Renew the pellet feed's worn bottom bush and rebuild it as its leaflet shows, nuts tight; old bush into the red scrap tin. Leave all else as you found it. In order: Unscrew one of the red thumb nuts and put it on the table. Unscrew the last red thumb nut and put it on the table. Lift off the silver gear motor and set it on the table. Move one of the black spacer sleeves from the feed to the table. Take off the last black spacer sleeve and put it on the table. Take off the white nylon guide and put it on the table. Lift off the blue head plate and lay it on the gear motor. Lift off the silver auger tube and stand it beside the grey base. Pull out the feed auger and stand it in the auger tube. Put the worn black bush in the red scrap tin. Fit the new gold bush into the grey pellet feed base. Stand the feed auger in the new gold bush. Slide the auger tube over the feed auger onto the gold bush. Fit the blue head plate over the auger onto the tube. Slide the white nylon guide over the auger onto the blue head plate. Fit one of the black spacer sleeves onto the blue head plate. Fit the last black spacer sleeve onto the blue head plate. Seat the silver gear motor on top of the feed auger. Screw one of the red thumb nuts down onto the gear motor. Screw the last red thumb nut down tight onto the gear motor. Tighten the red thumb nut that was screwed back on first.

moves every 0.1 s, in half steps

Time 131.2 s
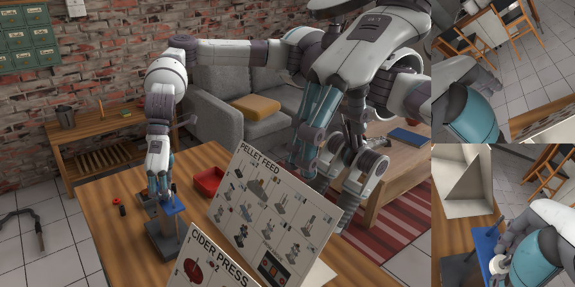C530 R455648437500600500483500401030t521528653i534578655m509579655e464581575 L537554343499600500577501564119t521514652i530370654m506370654e641577367

Rt500506499m500500499
Rt501512498i499497499m500499499
Rt501515497i499495498m499497498
R500498500t501512498m499495498
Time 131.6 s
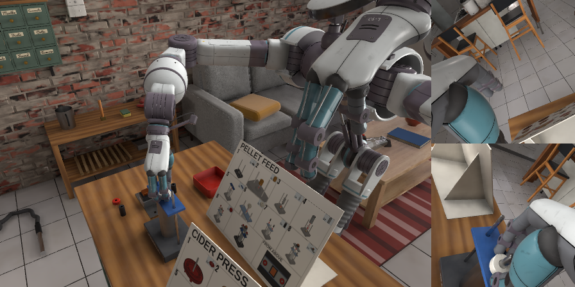C530 R455648437500600500483500401027t521532653i534579655m509580654e464581575 L537554343499600500577501564119t521514652i530370654m506370654e641577367

R500490500t501512498i499493498m500493498
R500480500
R500470500t501513497i499492498
R500464500
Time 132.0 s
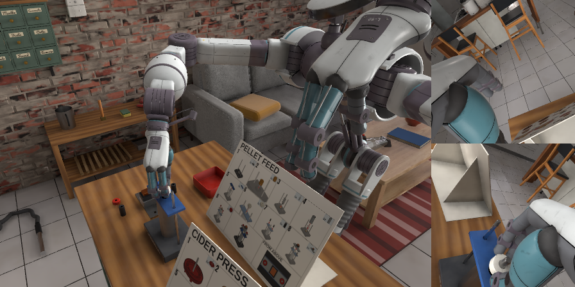C530 R455644437500600500483500401027t521531653i534578655m509579654e464579576 L537554343499600500577501564119t521514652i530370654m506370654e641577367

R500456500e502474501
R500454500t501514497
R500454500
R500462500
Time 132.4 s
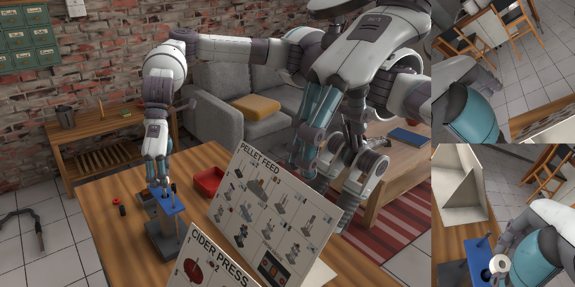C530 R455634437500600500484500401026t521531653i534578655m509579654e465575576 L537554343499600500577501564119t521514652i530370654m506370654e640577367

R500474500
R500488500
hold
hold
hold
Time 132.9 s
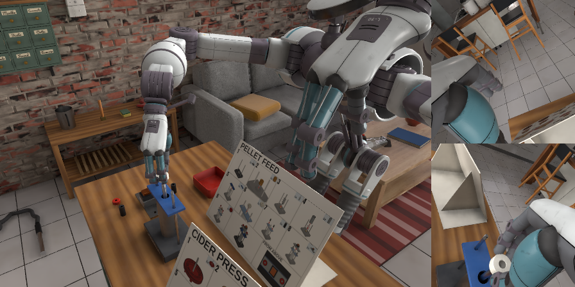C530 R455632437500600500483500401026t521531653i534578655m509579654e465573576 L537554343499600500577501564119t521514652i530370654m506370654e640577367

R505496505
R511494511
R520494526500504500500
R526498541500508500500
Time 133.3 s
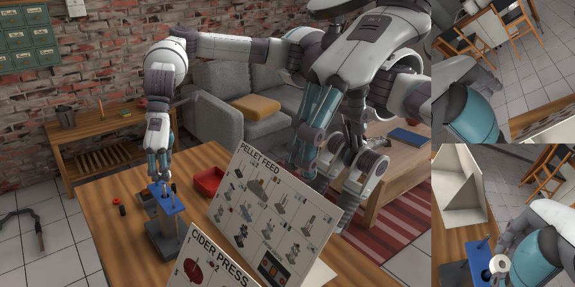C530 R458631439500600500482500402026t521531653i534578655m509579654e465572579 L537554343499600500577501564119t521514652i530370654m506370654e640577367

R523508560500514500500e504486559
R513520577500520500500e507486577
R500534589500528500500
R487544595502530499500
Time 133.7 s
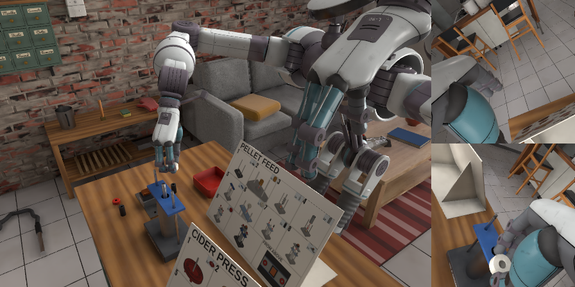C530 R461635454500600499469499405026t521531653i534578655m509579654e466570593 L537554343499600500577501564119t521514652i530370654m506370654e641577367

R478550593502532499500
R473554591500532500500
R472556587500532500500e514526573
R469560583502532499500e514524567
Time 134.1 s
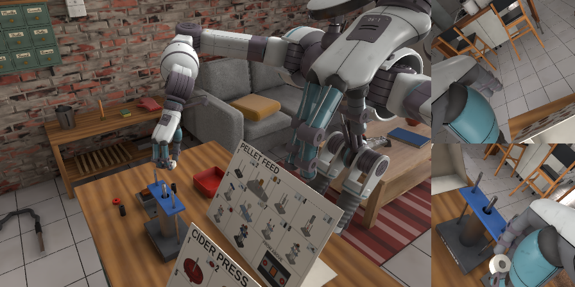C530 R455646473500600499447500415026t521531653i534578655m509579654e469576610 L536554343499600500577501564119t521514652i530370654m506370654e640577367

R466562580502532499500e515526560
R464566579502530499500e516532556
R463566577501530502500e516534551
R464570572501530502500e515534548
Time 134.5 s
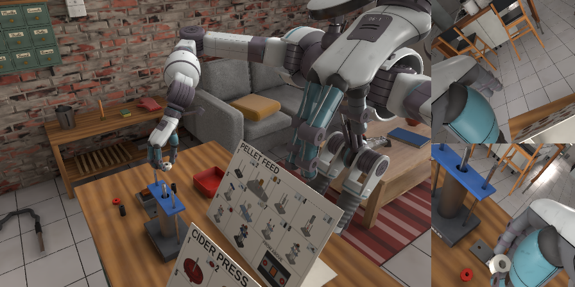C530 R448659490500600500430500429026t521531653i534578655m509579654e472582622 L537553343499600500577501564119t521514652i530370654m506370654e641577367

R465576568500528500500t502514497m499493497e515538539
R466578564502526499500e513538532
R469576552500522500500e510532522
R478578541500516500500
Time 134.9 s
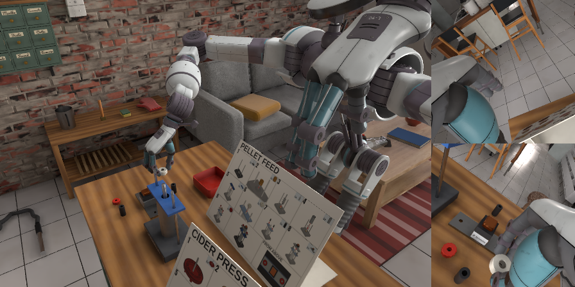C530 R441676503501600500418501443026t522531653i534578655m509579654e475590629 L537554344499600500577501564119t521514652i530370654m506370654e641577367

R486566525501510502500
R493556512
R499542502
R500532500
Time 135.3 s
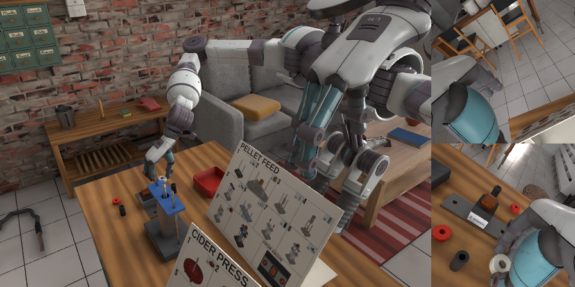C530 R439688507500600500415500447026t522531653i534578655m509579654e475595630 L536554343499600500577501564119t521514652i530370654m506370654e641577367

R502522499
R500516500
R500508500
R500504500
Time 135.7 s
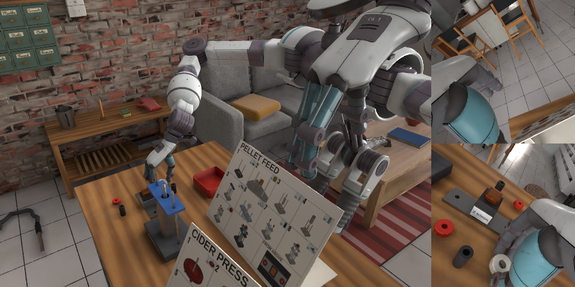C530 R439691507500600500415500447026t522531653i534578655m509579654e475597629 L537554343499600500577501564119t521514652i530370654m506370654e641577367

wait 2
Rt501507499i499496499m500497499
Rt499500500i500499500m500499500
Rt500499500i500501500m500501500
hold
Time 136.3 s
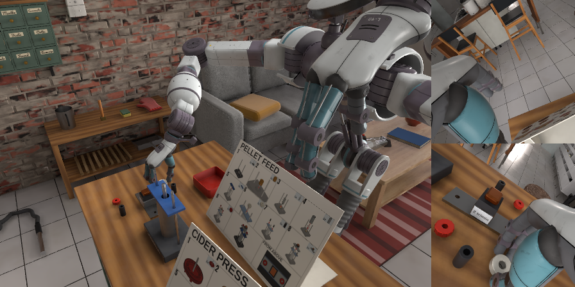C530 R439691507500600500415500447029t521529653i534579655m509579654e475597629 L537554343499600500577501564119t521514652i530370654m506370654e641577367

Rt500500499i500501500m500501500
Rt500499500i500502500m500501500
Rt500496500i500506500m500506500
Rt500492500i500511500m500511500
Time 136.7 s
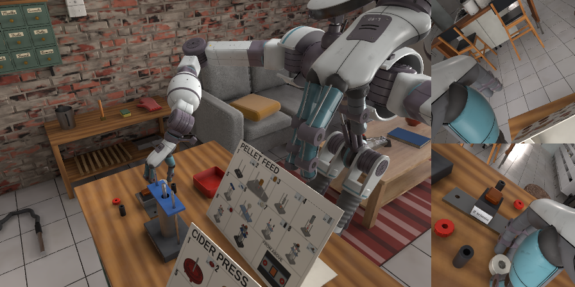C530 R439691507500600500415500447033t521528653i534582655m509582654e475597629 L537554343499600500577501564119t521514652i530370654m506370654e641577367

Rt500491500i500513500m500513500
Rt500490500i500512500m500512500
Rt500490500i500511500m500511500
Rt500490500i500510500m500510500
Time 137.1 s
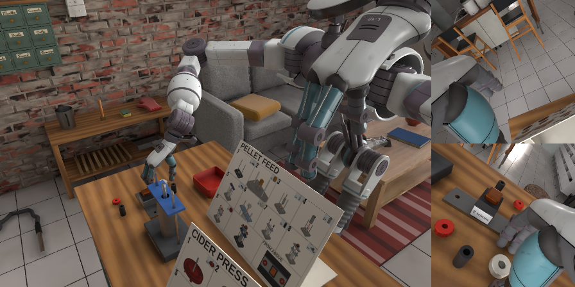C530 R439691507500600500415500447061t521516653i534597655m509598654e475597629 L537554343499600500577501564119t521514652i530370654m506370654e641577367

Rt500494500
Rt500498500
Rt500501500
hold
R500496500
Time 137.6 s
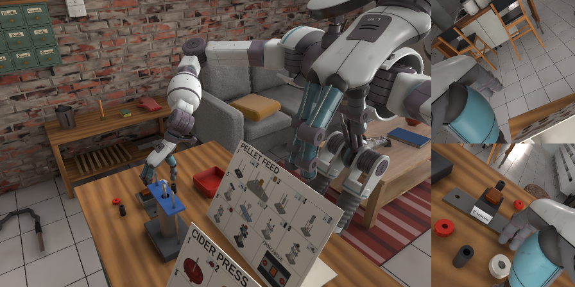C530 R439691507500600500415500447072t521512653i534604655m509604654e475597629 L537554343499600500577501564119t521514652i530370654m506370654e641577367

R500488500
R496472495
R492456488e496476493
R484442471e490470478
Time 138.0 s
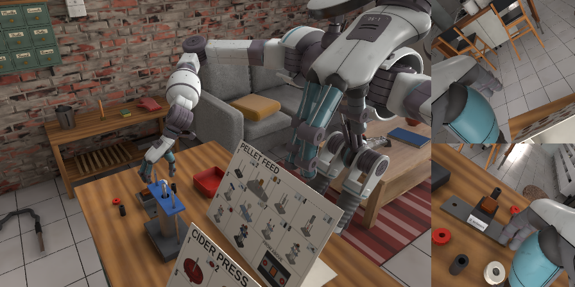C530 R438684505500600500415500447072t521512653i534604655m509604654e475595629 L537553344499600500577501564119t521514652i530370654m506370654e641577367

R474434451e482468459
R471430433e476466444
R475428420
R484426413
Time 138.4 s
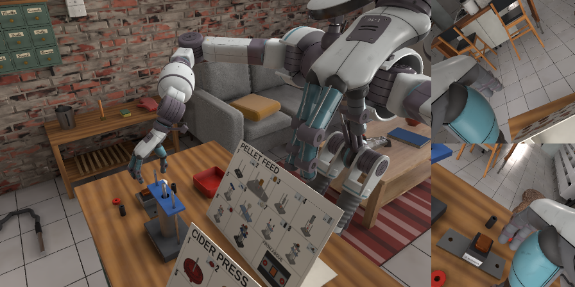C530 R433670491500600500415500447072t521512653i534604655m509604654e471588618 L536554343499600500577501564119t521514652i530370654m506370654e640577367

R494424410500502500500
R508428410
R520432409e484464419
R533436410
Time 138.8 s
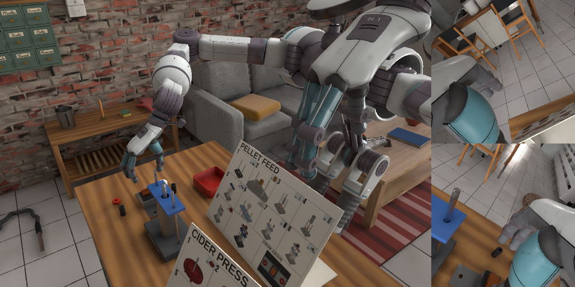C530 R435655472500600500415500448072t521512653i534604655m509604654e466581602 L537554344499600500577501564119t521514652i530370654m506370654e640577367

R544438411
R553444415
R560446417
R565454422e500470419
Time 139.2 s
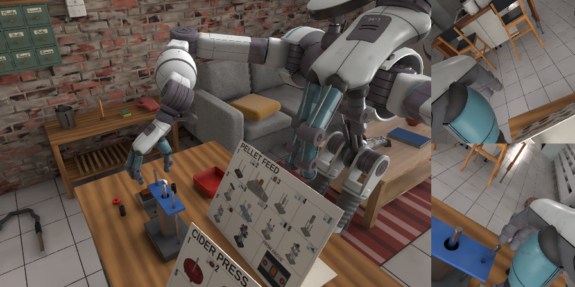C530 R446643454500600500415500448072t521512653i534604655m509604654e465575585 L537554343499600500577501564119t521514652i530370654m506370654e640577367

R566460423e503470422
R555470429e505476428
R536484436
R514496453
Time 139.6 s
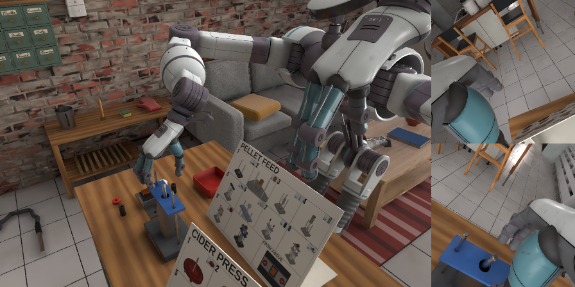C530 R456638440500600500415500448072t521512653i534604655m509604654e466570570 L537554343499600500577501564119t521514652i530370654m506370654e641577367

R496502470
R490504486
R495504495
R498500501
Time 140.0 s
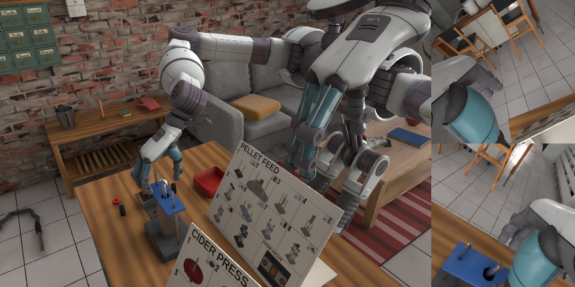C530 R455639437500600500415500448072t521512653i534604655m509604654e466571565 L536554343499600500577501564119t521514652i530370654m506370654e640577367

hold
hold
R500508500
R500518500
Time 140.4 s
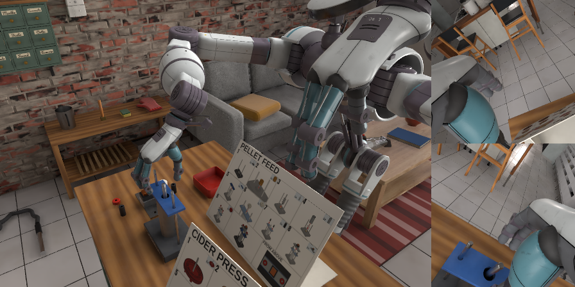C530 R455640437500600500415500448072t521512653i534604655m509604654e466571566 L537554343499600500577501564119t521514652i530370654m506370654e641577367

R501534502
R501544502
R501548504500502500500
R501544502
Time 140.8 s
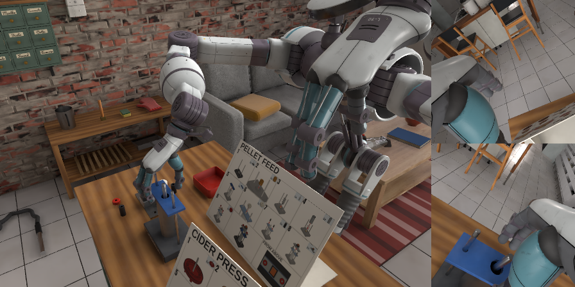C530 R455648438500600500414500448072t521512653i534604655m509604654e466576565 L537554343499600500577501564119t521514652i530370654m506370654e641577367

R500532500
R500522500
R500510500
hold
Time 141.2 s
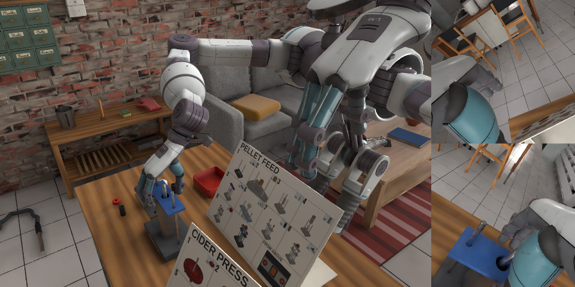C530 R455652437500600500414500448072t521512653i534604655m509604654e465578565 L537554343499600500577501564119t521514652i530370654m506370654e641577367

hold
Rt500502500i500498500m500498500
Rt500505500i500495500m500495500
hold
Rt500505500i500495500m500495500
Rt500504500i500495500m500495500
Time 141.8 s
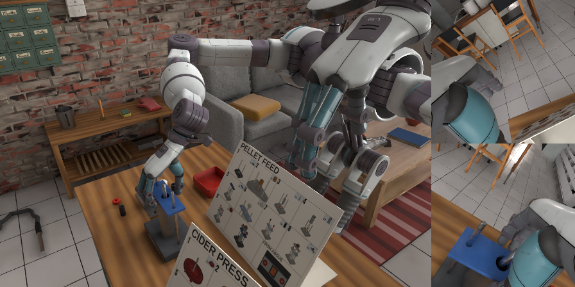C530 R455652437500600500414500448062t521517653i534599655m509599654e465578565 L537554343499600500577501564119t521514652i530370654m506370654e641577367

Rt500504500i500495500m500495500
Rt500504500i500495500m500495500
Rt500504500i500494500m500495500
Rt501500500i500499500m500499500
